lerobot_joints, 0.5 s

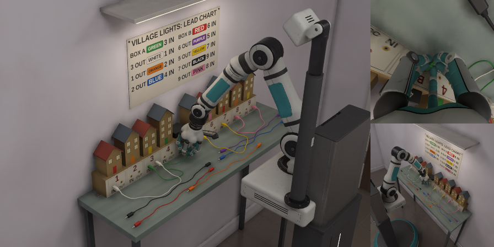R joints -8 22 123 -8 18 -58, 566 65 901, 31 0 -95, 26 96 8, 15, tips 0 -16 146, 17 -5 147, 10 13 146, -6 13 146, -13 -7 146. Torso joints 667. Base. Camera -800 1597 2229, 58 -64 -50, -74 -67 1
{"j1.pos": -8.5, "j2.pos": 21.8, "j3.pos": 122.8, "j4.pos": -8.4, "j5.pos": 17.7, "j6.pos": -58.1, "grip.pos": 10, "thumb_x.pos": 0.0, "thumb_y.pos": -15.9, "thumb_z.pos": 146.3, "index_x.pos": 17.0, "index_y.pos": -5.3, "index_z.pos": 147.1, "middle_x.pos": 9.6, "middle_y.pos": 13.1, "middle_z.pos": 146.4, "ring_x.pos": -5.9, "ring_y.pos": 13.3, "ring_z.pos": 145.5, "little_x.pos": -12.6, "little_y.pos": -7.2, "little_z.pos": 145.6, "t1.pos": 666.5, "forward.pos": 0.0, "left.pos": 0.0, "turn_left.pos": 0.0}

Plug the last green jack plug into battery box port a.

{"j1.pos": -8.5, "j2.pos": 21.8, "j3.pos": 122.7, "j4.pos": -9.6, "j5.pos": 15.9, "j6.pos": -56.9, "grip.pos": 13, "thumb_x.pos": 0.0, "thumb_y.pos": -16.0, "thumb_z.pos": 146.3, "index_x.pos": 12.5, "index_y.pos": -4.7, "index_z.pos": 146.2, "middle_x.pos": 9.7, "middle_y.pos": 13.4, "middle_z.pos": 146.5, "ring_x.pos": -20.2, "ring_y.pos": -9.8, "ring_z.pos": 137.6, "little_x.pos": -8.0, "little_y.pos": 18.8, "little_z.pos": 136.7, "t1.pos": 666.6, "forward.pos": 0.2, "left.pos": 0.0, "turn_left.pos": 0.0}
